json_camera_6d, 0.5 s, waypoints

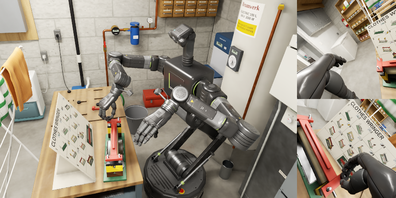R -218 101 1176, -3 84 54, -79 31 -53, 19, tips 15 28 124, 24 61 125, 6 62 125, -10 43 56, -22 42 51. L -9 159 882, -29 91 31, 69 -3 73, 96, tips 15 12 123, 21 -106 124, 4 -106 125, -13 -107 122, -28 -104 102. Base. Camera 881, 3 -84 -54
{"right": {"position": [-0.218, 0.101, 1.176], "rotation": [0.608, 0.444, -0.658, -0.793, 0.308, -0.525], "gripper": 0.019, "thumb": [0.015, 0.028, 0.124], "index": [0.024, 0.061, 0.125], "middle": [0.006, 0.062, 0.125], "ring": [-0.010, 0.043, 0.056], "little": [-0.022, 0.042, 0.051]}, "left": {"position": [-0.009, 0.159, 0.882], "rotation": [-0.667, -0.418, 0.617, 0.688, -0.027, 0.725], "gripper": 0.096, "thumb": [0.015, 0.012, 0.123], "index": [0.021, -0.106, 0.124], "middle": [0.004, -0.106, 0.125], "ring": [-0.013, -0.107, 0.122], "little": [-0.028, -0.104, 0.102]}, "base": [0.000, 0.000, 0.000]}

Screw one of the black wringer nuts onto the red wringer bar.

{"right": {"position": [-0.217, 0.099, 1.176], "rotation": [0.608, 0.443, -0.658, -0.793, 0.308, -0.525], "gripper": 0.005, "thumb": [0.015, 0.030, 0.123], "index": [0.023, 0.061, 0.125], "middle": [0.006, 0.062, 0.124], "ring": [-0.010, 0.044, 0.056], "little": [-0.021, 0.042, 0.052]}, "left": {"position": [-0.009, 0.160, 0.882], "rotation": [-0.667, -0.418, 0.617, 0.688, -0.027, 0.725], "gripper": 0.096, "thumb": [0.015, 0.012, 0.123], "index": [0.021, -0.106, 0.124], "middle": [0.004, -0.106, 0.125], "ring": [-0.013, -0.107, 0.122], "little": [-0.028, -0.104, 0.102]}, "base": [0.000, 0.000, 0.000]}
